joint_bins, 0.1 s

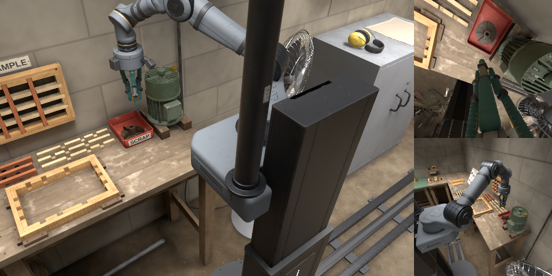R joints 40 -69 56 63 -20 71 -62, 602 128 222, 1 0 -100, 95 -31 1, 24. Torso joints 896. Base. Camera -424 538 915, 63 -45 -64, -58 -81 1

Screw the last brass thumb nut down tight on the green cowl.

122 141 125 126 127 135 82 37 128 128 128 128
